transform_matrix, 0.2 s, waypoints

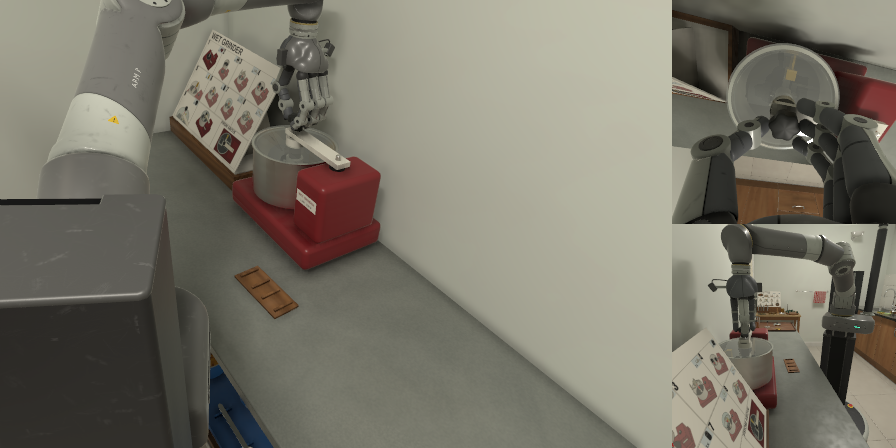R 679 -301 273, -3 0 -100, -81 -58 2, 38, tips 0 -31 176, 30 25 178, 0 30 178, -30 24 178. Base. Camera -336 -137 691, 79 -23 -57, -20 -97 12
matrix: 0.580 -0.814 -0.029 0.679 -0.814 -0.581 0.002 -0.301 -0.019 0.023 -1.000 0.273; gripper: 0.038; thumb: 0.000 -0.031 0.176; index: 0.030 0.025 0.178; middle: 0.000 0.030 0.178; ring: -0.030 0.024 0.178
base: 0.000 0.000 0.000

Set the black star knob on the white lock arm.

matrix: 0.139 -0.990 -0.020 0.679 -0.990 -0.139 0.008 -0.302 -0.011 0.019 -1.000 0.273; gripper: 0.023; thumb: 0.000 -0.026 0.175; middle: 0.000 0.023 0.176
